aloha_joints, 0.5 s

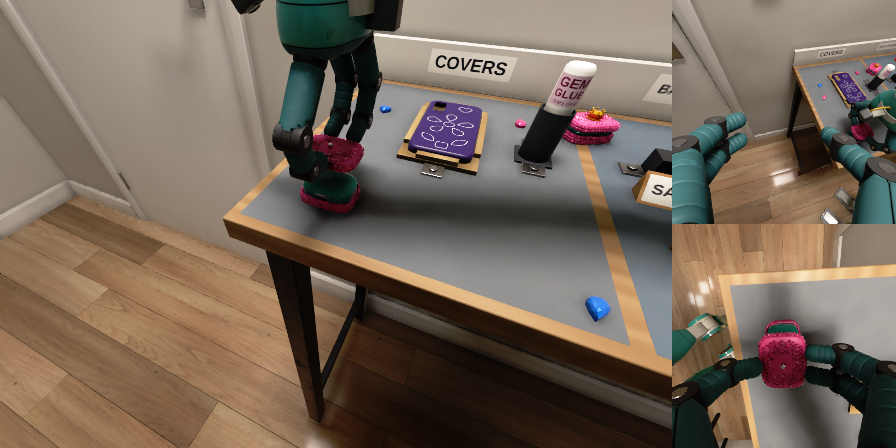R joints 88 37 -78 99 -95 83 -70, 421 -28 50, 1 0 -100, 87 -50 1, 36, tips 0 -28 130, 12 26 130, -12 26 130. L joints 54 75 -28 114 -90 57 -88, 518 195 248, 52 -56 -64, -73 -68 1, 75, tips 0 46 146, 12 -45 147, -12 -45 147. Torso joints 484. Base. Head -6 45. Camera 189 -8 192, 71 -7 -70, -10 -99 0
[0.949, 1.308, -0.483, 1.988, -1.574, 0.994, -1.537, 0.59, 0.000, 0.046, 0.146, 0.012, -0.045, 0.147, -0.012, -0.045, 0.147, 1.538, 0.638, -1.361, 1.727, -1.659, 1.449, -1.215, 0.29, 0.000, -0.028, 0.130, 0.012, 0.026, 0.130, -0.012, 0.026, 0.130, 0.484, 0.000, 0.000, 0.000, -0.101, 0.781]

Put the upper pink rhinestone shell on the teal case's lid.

[0.949, 1.308, -0.483, 1.987, -1.574, 0.993, -1.537, 0.60, 0.000, 0.046, 0.146, 0.012, -0.046, 0.147, -0.012, -0.046, 0.147, 1.509, 0.629, -1.380, 1.719, -1.696, 1.416, -1.224, 0.17, 0.000, -0.023, 0.128, 0.012, 0.023, 0.129, -0.012, 0.022, 0.129, 0.484, 0.000, 0.000, 0.000, -0.099, 0.780]
